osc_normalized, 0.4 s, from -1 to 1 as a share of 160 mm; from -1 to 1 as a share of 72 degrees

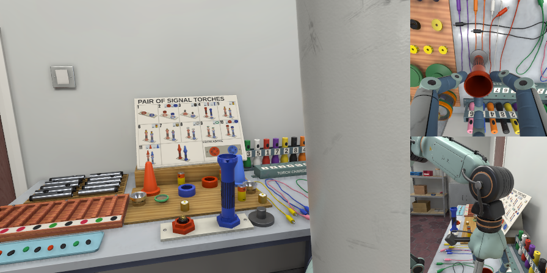R 385 -553 172, 0 0 -100, 70 71 0, 44, tips 0 -30 146, 26 15 146, -26 15 146. Base. Camera -134 303 351, 88 -43 -19, -45 -89 -3

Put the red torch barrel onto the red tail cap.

[0.001, 0.000, 0.120, 0.000, 0.000, 0.000, 0.59, 0.000, 0.000, 0.000, 0.000, 0.000, 0.000, 0.000, 0.000, 0.000, 0.000, 0.000, 0.000]
